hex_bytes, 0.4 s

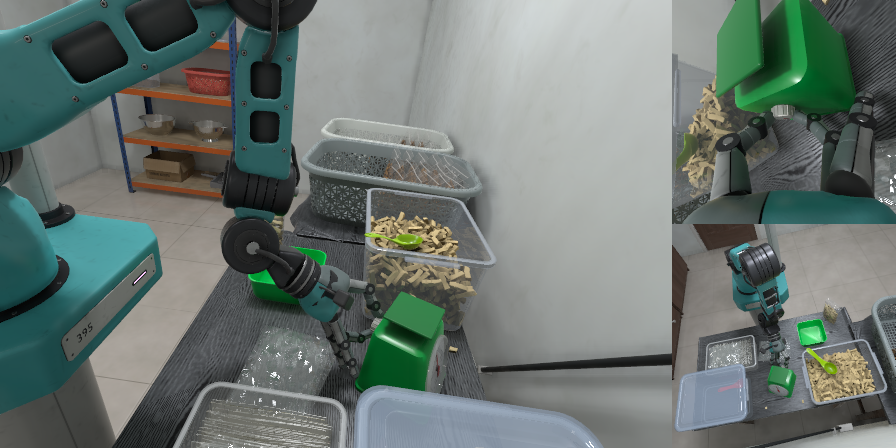R 92 376 401, 81 58 4, -43 64 -64, 17, tips 0 -17 121, 19 74 118, 0 15 123, -19 73 119. Camera 1216, 5 46 88, 99 -10 0

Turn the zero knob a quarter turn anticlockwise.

7FF7FB80A76F811770FA78008008008008008008008008008007E380F
